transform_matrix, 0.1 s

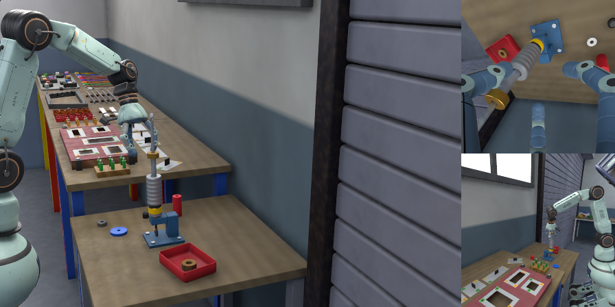R 394 2 283, 0 -38 -93, 88 44 -18, 66, tips 0 -42 147, 35 20 147, -35 21 147. Base. Camera -319 -1431 753, 57 77 -29, 80 -60 0
matrix: -0.477 0.879 -0.004 0.394 0.815 0.440 -0.378 0.002 -0.330 -0.183 -0.926 0.283; gripper: 0.066; thumb: 0.000 -0.042 0.147; index: 0.035 0.020 0.147; middle: -0.035 0.021 0.147
base: 0.000 0.000 0.000

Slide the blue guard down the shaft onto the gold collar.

matrix: -0.439 0.898 -0.004 0.382 0.856 0.417 -0.306 0.020 -0.273 -0.138 -0.952 0.245; gripper: 0.077; thumb: 0.000 -0.046 0.147; index: 0.040 0.023 0.147; middle: -0.040 0.023 0.147
